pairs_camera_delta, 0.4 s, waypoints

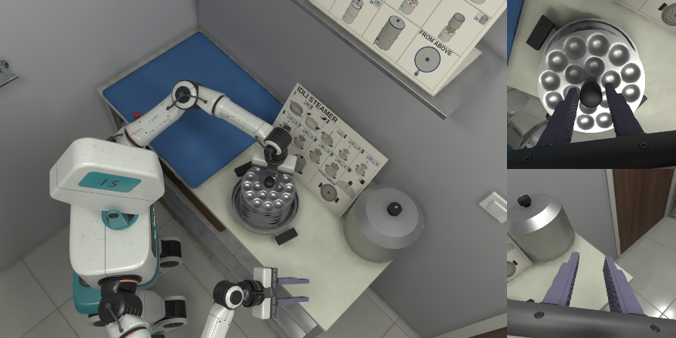R 141 343 1295, 79 12 60, -4 99 -14, 38. L 53 41 1500, -6 46 88, 97 24 -6, 42. Base. Camera 2394, 6 -46 -88

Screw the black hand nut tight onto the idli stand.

R: position x=+0 y=+0 z=+0 | L: position x=+0 y=+0 z=+0 rotation rx=+2.7 ry=-20.7 rz=-39.5 | base forward=+0 left=+0 turn_left=+0.0
